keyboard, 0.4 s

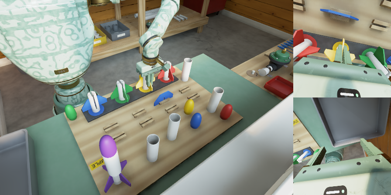R -476 371 254, 0 100 0, -90 0 -43, 110. L 18 543 628, 0 100 1, -83 0 -55, 3. Base. Camera 620, 1 71 70, 100 -1 0

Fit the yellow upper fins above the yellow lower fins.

L> d1 f1 z18
